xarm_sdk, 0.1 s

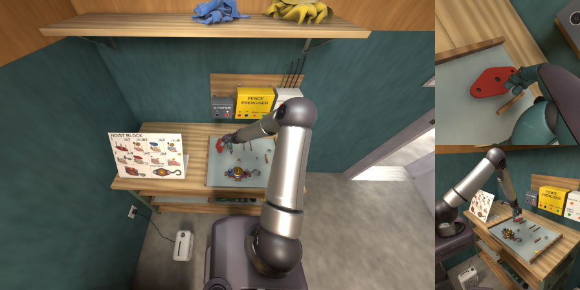R 613 107 110, -1 -2 -100, 88 48 -2, 80, tips 15 -1 124, 24 94 125, 6 94 126, -10 40 66, -21 39 59. Base. Camera 19 156 864, 63 2 -78, 3 -100 0
arm.set_servo_cartesian([613.4, 107.2, 110.2, -178.8, 0.8, 118.9])
arm.set_gripper_position(711)
arm.move_thumb(15.0, -1.0, 124.4)
arm.move_index(23.9, 94.4, 125.4)
arm.move_middle(6.5, 94.2, 125.6)
arm.move_ring(-9.9, 39.9, 66.0)
arm.move_little(-21.4, 39.0, 59.5)
base.move(0.0, 0.0, 0.0)

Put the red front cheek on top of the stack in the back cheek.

arm.set_servo_cartesian([652.4, 125.4, 105.4, -174.5, 0.3, 146.5])
arm.move_thumb(15.1, -0.9, 124.4)
arm.move_index(23.9, 94.7, 125.3)
arm.move_middle(6.5, 94.4, 125.7)
arm.move_ring(-10.0, 40.0, 65.7)
arm.move_little(-21.0, 39.1, 59.7)
base.move(-0.1, -0.1, 0.0)
